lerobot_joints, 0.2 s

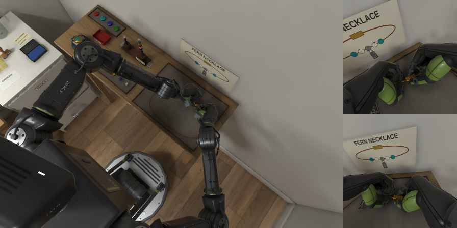R joints 38 36 -48 101 36 -47 78, 563 -74 918, 14 70 -70, 98 -20 0, 1, tips 15 35 124, 16 56 126, 7 45 62, -10 43 56, -22 42 51. L joints 95 14 -120 84 57 -35 95, 570 -37 902, -5 -32 -95, -99 12 1, 0, tips 17 -39 105, 24 -53 108, 7 -45 63, -10 -43 56, -22 -42 51. Torso joints 442. Base. Camera 244 -186 1795, 23 20 -95, 65 -76 -1
{"right_j1.pos": 38.2, "right_j2.pos": 36.2, "right_j3.pos": -47.8, "right_j4.pos": 101.3, "right_j5.pos": 35.8, "right_j6.pos": -47.0, "right_j7.pos": 78.2, "right_grip.pos": 1, "right_thumb_x.pos": 15.0, "right_thumb_y.pos": 35.2, "right_thumb_z.pos": 124.3, "right_index_x.pos": 15.9, "right_index_y.pos": 56.3, "right_index_z.pos": 125.9, "right_middle_x.pos": 6.6, "right_middle_y.pos": 45.5, "right_middle_z.pos": 62.1, "right_ring_x.pos": -9.8, "right_ring_y.pos": 42.8, "right_ring_z.pos": 55.8, "right_little_x.pos": -21.7, "right_little_y.pos": 41.7, "right_little_z.pos": 50.7, "left_j1.pos": 95.1, "left_j2.pos": 14.5, "left_j3.pos": -119.9, "left_j4.pos": 84.2, "left_j5.pos": 57.0, "left_j6.pos": -35.2, "left_j7.pos": 94.9, "left_grip.pos": 0, "left_thumb_x.pos": 17.2, "left_thumb_y.pos": -38.7, "left_thumb_z.pos": 105.3, "left_index_x.pos": 24.4, "left_index_y.pos": -52.6, "left_index_z.pos": 108.2, "left_middle_x.pos": 6.8, "left_middle_y.pos": -45.3, "left_middle_z.pos": 63.0, "left_ring_x.pos": -10.2, "left_ring_y.pos": -43.3, "left_ring_z.pos": 55.9, "left_little_x.pos": -22.2, "left_little_y.pos": -41.6, "left_little_z.pos": 51.4, "t1.pos": 442.4, "forward.pos": 0.0, "left.pos": 0.0, "turn_left.pos": 0.0}

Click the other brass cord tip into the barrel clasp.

{"right_j1.pos": 38.1, "right_j2.pos": 36.0, "right_j3.pos": -47.9, "right_j4.pos": 101.1, "right_j5.pos": 35.5, "right_j6.pos": -46.9, "right_j7.pos": 78.2, "right_grip.pos": 0, "right_thumb_x.pos": 18.1, "right_thumb_y.pos": 58.0, "right_thumb_z.pos": 115.3, "right_index_x.pos": 20.4, "right_index_y.pos": 33.2, "right_index_z.pos": 115.4, "right_middle_x.pos": 6.6, "right_middle_y.pos": 45.5, "right_middle_z.pos": 62.1, "right_ring_x.pos": -9.9, "right_ring_y.pos": 43.0, "right_ring_z.pos": 55.7, "right_little_x.pos": -22.1, "right_little_y.pos": 41.7, "right_little_z.pos": 50.6, "left_j1.pos": 95.1, "left_j2.pos": 14.3, "left_j3.pos": -119.9, "left_j4.pos": 84.3, "left_j5.pos": 57.0, "left_j6.pos": -35.3, "left_j7.pos": 95.0, "left_grip.pos": 0, "left_thumb_x.pos": 18.9, "left_thumb_y.pos": -48.5, "left_thumb_z.pos": 99.9, "left_index_x.pos": 21.3, "left_index_y.pos": -42.4, "left_index_z.pos": 101.5, "left_middle_x.pos": 6.8, "left_middle_y.pos": -45.4, "left_middle_z.pos": 63.0, "left_ring_x.pos": -10.4, "left_ring_y.pos": -42.7, "left_ring_z.pos": 56.4, "left_little_x.pos": -21.4, "left_little_y.pos": -41.6, "left_little_z.pos": 52.0, "t1.pos": 442.3, "forward.pos": 0.0, "left.pos": 0.0, "turn_left.pos": 0.0}
